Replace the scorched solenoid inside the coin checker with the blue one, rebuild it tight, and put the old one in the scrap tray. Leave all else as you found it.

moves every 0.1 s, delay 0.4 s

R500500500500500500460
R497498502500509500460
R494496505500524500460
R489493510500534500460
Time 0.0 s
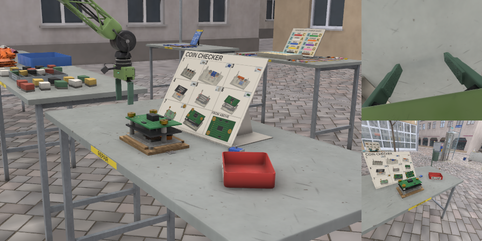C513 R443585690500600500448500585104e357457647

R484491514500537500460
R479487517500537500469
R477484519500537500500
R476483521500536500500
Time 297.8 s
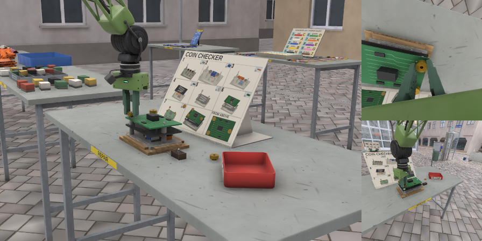C513 R460578586500600500423500564023e400433531

R499500500500542500500
R499500500500541501500
R499500500500541501500
R499500500500541500500
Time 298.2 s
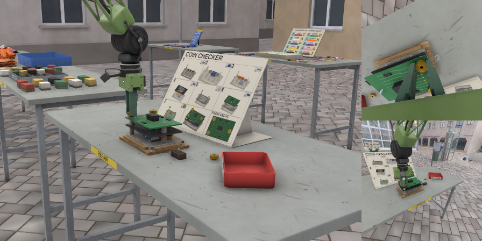C513 R461578586500600500474500596023e400433531

R499500500500541500500
R499500500500541500500
R499500500500542500500
R499500500500542500500
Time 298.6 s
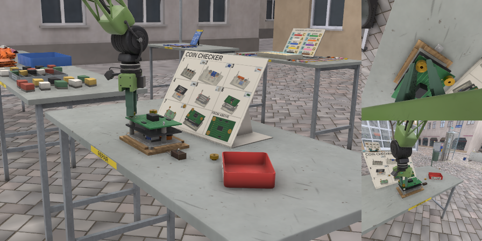C513 R461578586500600500533500594023e400433531

R499500500500541500500
R499500501500541500500
R499500501500541500500
R500500501500541500500
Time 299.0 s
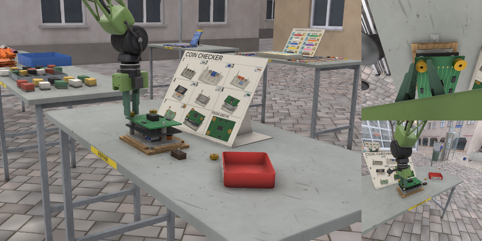C513 R460578586500600500581500558023e400433531

R500500500500541500500
R500500500500542500500
R500500500500542500500
R500500500500538500500
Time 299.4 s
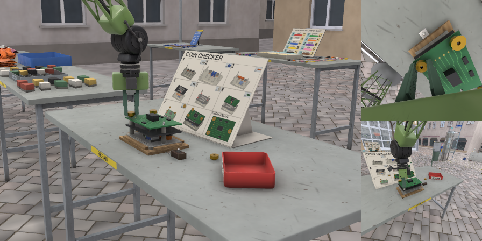C513 R460578586500600500600500502023e400433531

R500500500500524500500
hold
hold
R500500500500500500500
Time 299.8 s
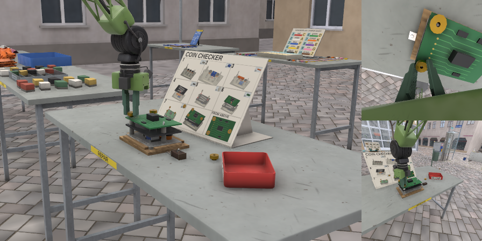C513 R460578586500600500584500445023e400433531

R500500500500497500510
R500500500500483500509
R500500500500468500500
R500500500500461500500
R500500500500459500500
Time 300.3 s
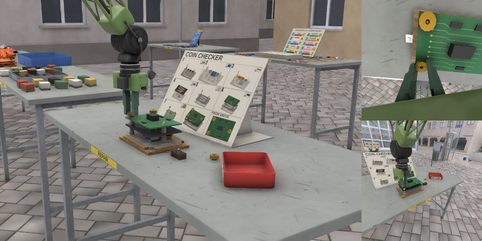C513 R460578586500600500579500439023e400433531

R500500500500459500500
R500500500500459500500
R500500500500459500500
R500500500500458500500
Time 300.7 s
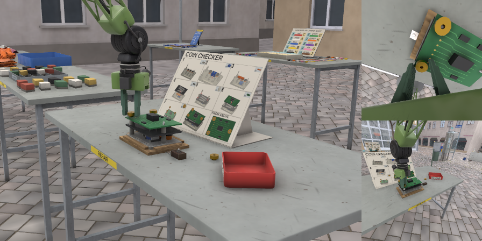C513 R460578586500600500598500480032e400433531

R500500500500458500500
R500500500500459500500
R500500500500459500500
R500500500500459501500
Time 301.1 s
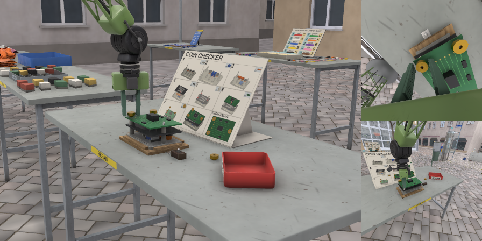C513 R460578586500600500592500540032e400433531

R500500500500459501500
R501500500500459500500
R500500500500459500500
R500500500500459500500
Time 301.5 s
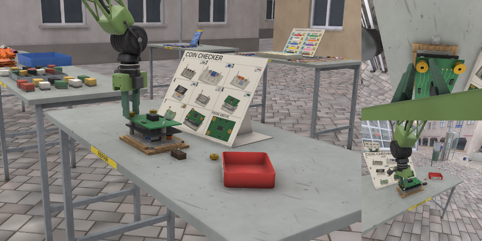C513 R460578586500600500552500585032e400433531

R500500500500459500500
R500499499500458500500
R500500500500458500500
R500500500500459500500
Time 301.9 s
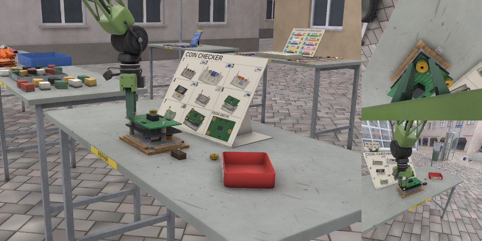C513 R460578586500600500494500600032e400433531

R500500500500459500500
R500500500500459500500
R500500500500459500500
R500500500500459500500
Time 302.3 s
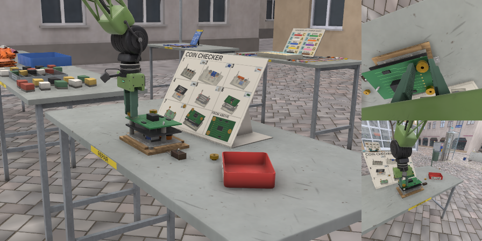C513 R460578586500600500438500578032e400433531

R500500500500459500500
R500500500500459500500
R500500500500459500500
R500500500500459500500
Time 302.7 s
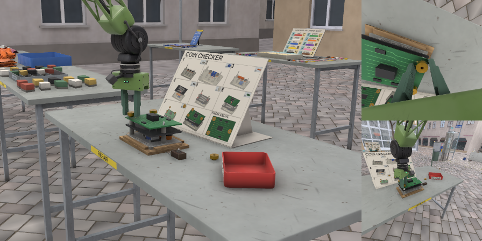C513 R460578586500600500404500529032e400433531

R500500500500459500500
R500500500500459500500
R500500500500458500500
R500500500500458500500
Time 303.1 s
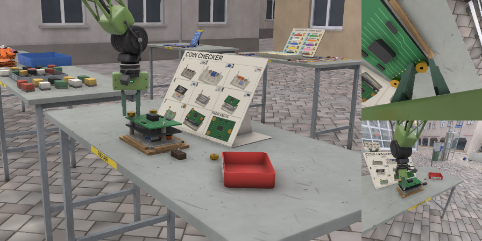C513 R460578586500600500405500469032e400433531

R500500500500459500500
R500500500500459500500
R500500500500459500500
R500500500500459500500
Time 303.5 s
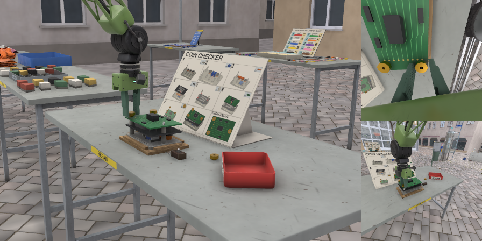C513 R460578586500600500440500420032e400433531

R500500500500459500500
R500500500500459500500
R500500500500462500500
R500500500500476500500
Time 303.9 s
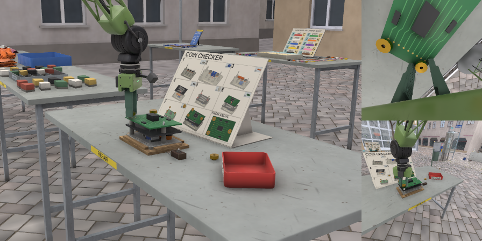C513 R460578586500600500496500400032e400433531

R500500500500491500500
hold
hold
R500501500500517500481
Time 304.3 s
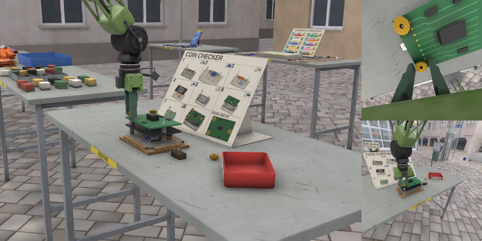C513 R460578586500600500550500414032e400433531

R500501500500534500500
R500500500500541500500
R500500500500541500500
R500499500500541500500
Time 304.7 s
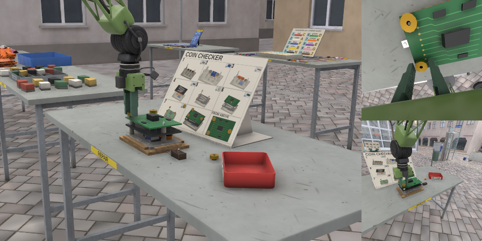C513 R460578586500600500551500414032e400433531

R500499500500541500500
R500499500500541500500
R500499500500541500500
R500499500500542500500
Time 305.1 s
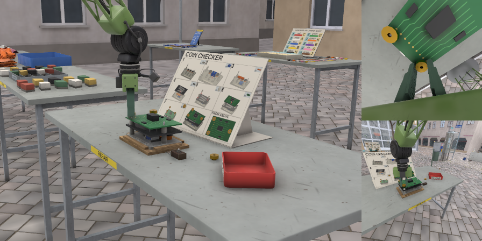C513 R460578586500600500494500400024e400433531

R500499499500542500500
R500499499500541500500
R500499499500541500500
R500499499500541500500
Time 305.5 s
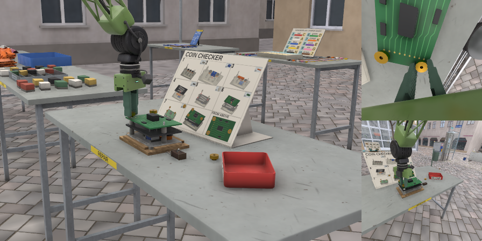C513 R460578586500600500438500421024e400433531

R500499499500541500500
R500499499500542500500
R500499499500542500500
R500499499500541500500
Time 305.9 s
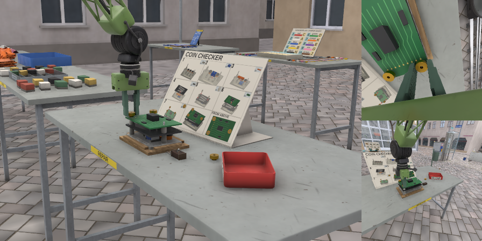C513 R460578586500600500404500471024e400433531

R499499499500541500500
R499499499500541500500
R499499499500541500500
R499499499500541500500
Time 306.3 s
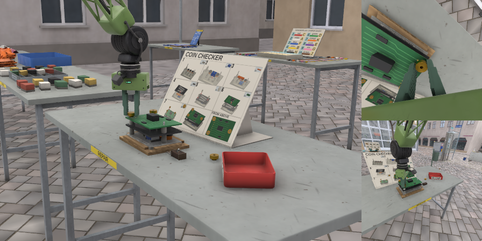C513 R460578586500600500405500531024e400433531

R499499499500541500500
R499499499500541500500
R499499499499542501500
R499499500500542501500
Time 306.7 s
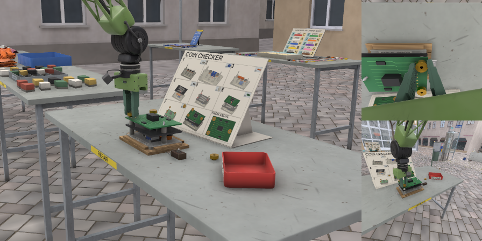C513 R461578586500600500439500580024e400433531

R499499500500541500500
R499499500500541500500
R499499500500541500500
R499499500500541500500
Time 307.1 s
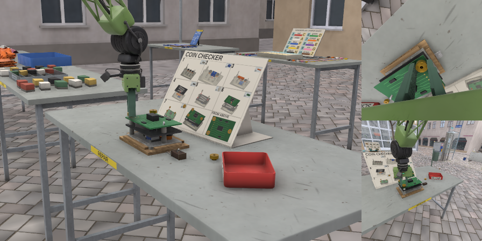C513 R461578586500600500496500600024e400433531

R499499500500541500500
R499499500500542500500
R499499500500542500500
R499499501500541500500
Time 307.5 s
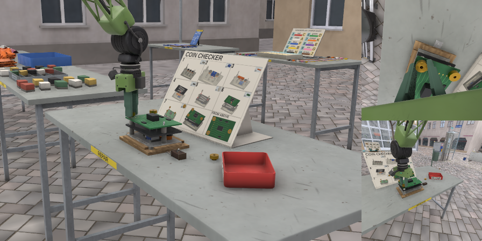C513 R461578586500600500554500584024e400433531

R499499501500541500500
R500499500500541500500
R500499500500541500500
R500499500500541500500
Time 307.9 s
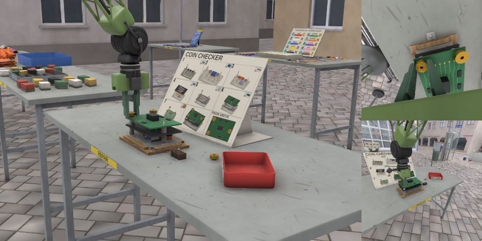C513 R460578586500600500592500538024e400433531

R500499500501541500500
R500499500500539500500
R500499500500525500500
hold
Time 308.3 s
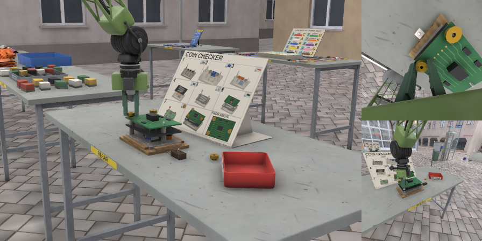C513 R460578586500600500598500479024e400433531

hold
hold
hold
hold
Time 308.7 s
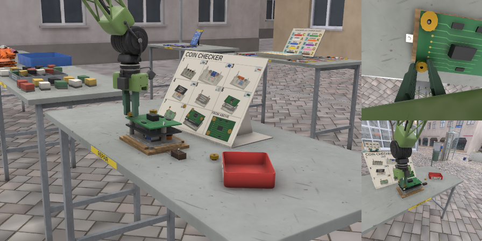C513 R460578586500600500579500439024e400433531

hold
R500498500
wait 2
R500499500500483500510
R500499500500467500508
R500499500500460500500
R500500500500459500500
R500500500500458500500
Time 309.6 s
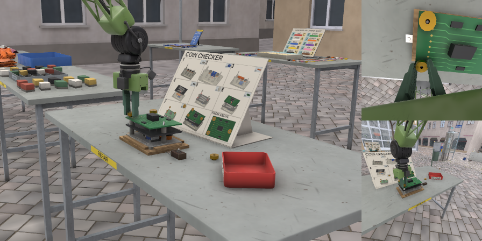C513 R460578586500600500584500446028e400433531

R500500500500458500500
R500500500500459500500
R500500500500459500500
R500500500500459500500
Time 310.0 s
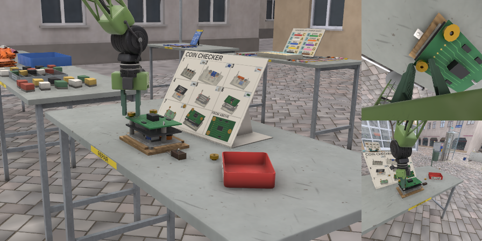C513 R460578586500600500600500503032e400433531

R500500500500459500500
R500500499500459500500
R500500499500459500500
R500500500500459500500
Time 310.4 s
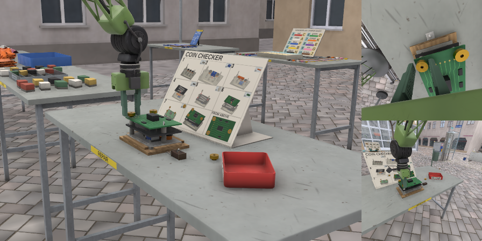C513 R460578586500600500580500560032e400433531

R500500501500459500500
R500500500500458500500
R500500500500458500500
R500500500500459500500
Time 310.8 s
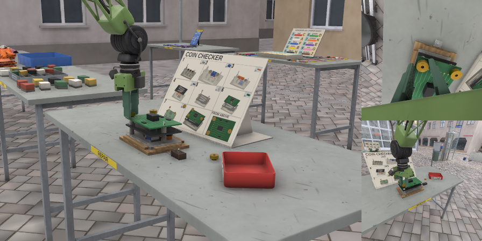C513 R460578586500600500532500595032e400433531

R500500500500459500500
R500500500500459500500
R500500500500459500500
R500500500500459500500
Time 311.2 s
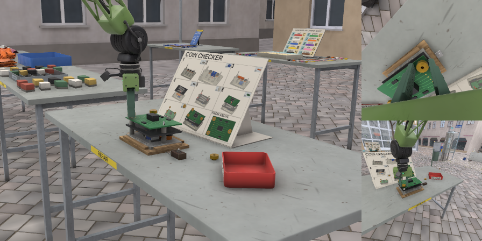C513 R460578586500600500471500596032e400433531

R500500500500459500500
R500500500500459500500
R500500500500459500500
R500500500500459500500
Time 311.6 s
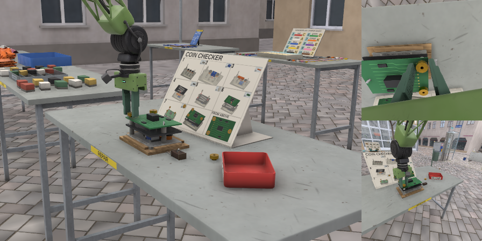C513 R460578586500600500422500562032e400433531

R500500500500459500500
R500500500500459500500
R500500500500458500500
R500500500500458500500
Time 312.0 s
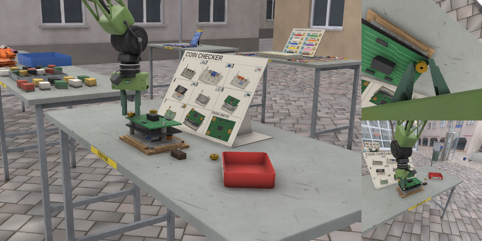C513 R460578586500600500400500507032e400433531

R500500500500459500500
R500500500500459500500
R500500500500459500500
R500500500500459500500
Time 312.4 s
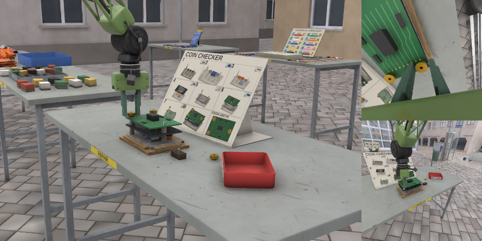C513 R460578586500600500415500448032e400433531

R500500500500459499500
R500500500500459499500
R500500500500459500500
R500500500500459500500
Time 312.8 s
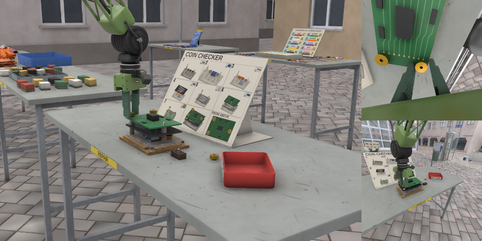C513 R460578586500600500459500409032e400433531

R500500500500459500500
R500499500500461500500
R501500500500475500500
hold
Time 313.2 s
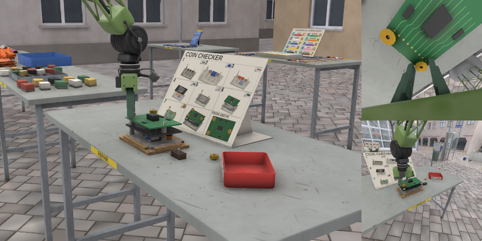C513 R460578586500600500519500402032e400433531

hold
hold
hold
hold
